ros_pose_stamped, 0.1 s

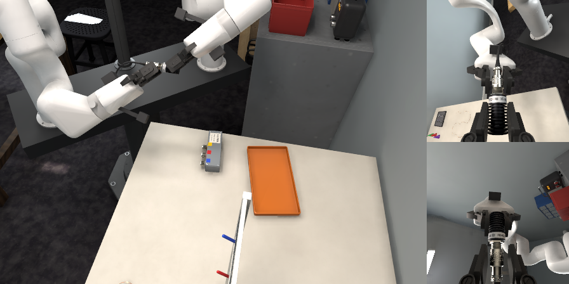R 379 -63 266, 11 89 44, -53 43 -73, 27. L 407 7 291, -12 -84 -53, -58 49 -65, 24. Camera 1081 -305 856, -53 35 -77, 51 86 4
right_pose: {position: {x: 0.3791, y: -0.0629, z: 0.2657}, orientation: {x: -0.494, y: 0.190, z: 0.207, w: 0.823}}
right_gripper: {position: 0.0269}
left_pose: {position: {x: 0.4072, y: 0.0070, z: 0.2914}, orientation: {x: 0.241, y: -0.840, z: 0.444, w: 0.199}}
left_gripper: {position: 0.0237}

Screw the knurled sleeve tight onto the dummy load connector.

right_pose: {position: {x: 0.3817, y: -0.0643, z: 0.2722}, orientation: {x: -0.612, y: 0.092, z: 0.114, w: 0.777}}
right_gripper: {position: 0.0302}
left_pose: {position: {x: 0.4074, y: 0.0074, z: 0.2916}, orientation: {x: 0.241, y: -0.840, z: 0.444, w: 0.200}}
left_gripper: {position: 0.0002}
